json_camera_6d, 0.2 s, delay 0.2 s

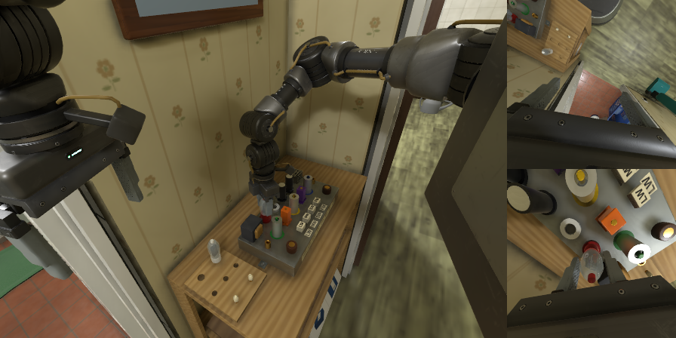R 37 125 797, 6 82 57, 45 49 -74, 43. L -188 69 300, 6 82 58, -28 57 -77, 110. Base. Camera 671, -6 -82 -58
{"right": {"position": [0.037, 0.125, 0.797], "rotation": [0.889, -0.302, 0.345, 0.455, 0.488, -0.745], "gripper": 0.043}, "left": {"position": [-0.188, 0.069, 0.300], "rotation": [0.959, 0.113, -0.261, -0.278, 0.568, -0.775], "gripper": 0.110}, "base": [0.000, 0.000, 0.000]}

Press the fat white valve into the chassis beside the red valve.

{"right": {"position": [0.034, 0.090, 0.772], "rotation": [0.893, -0.298, 0.338, 0.447, 0.490, -0.748], "gripper": 0.043}, "left": {"position": [-0.188, 0.069, 0.300], "rotation": [0.959, 0.113, -0.261, -0.278, 0.568, -0.775], "gripper": 0.110}, "base": [0.000, 0.000, 0.000]}
